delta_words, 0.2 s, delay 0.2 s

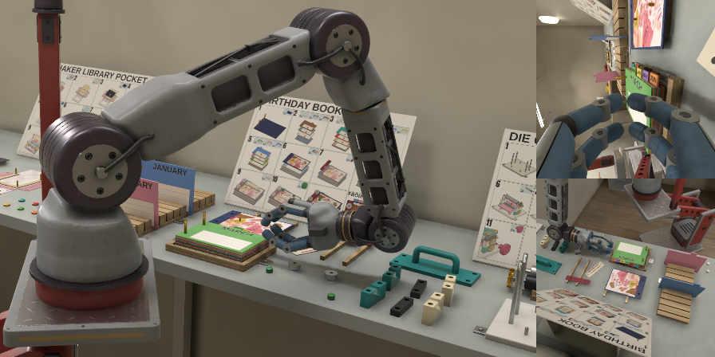R 39 486 1394, -87 20 44, 17 98 -10, 4, tips 19 -10 146, 18 10 146, -18 11 146, -18 -10 146. Base. Camera 557, 2 27 96, 100 -6 0

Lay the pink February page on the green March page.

R left 5 up 33 near 3 tipaway 13 ccw 1 tipright 5 open 2t500499501i500502501m500501500r500499501 B500500500
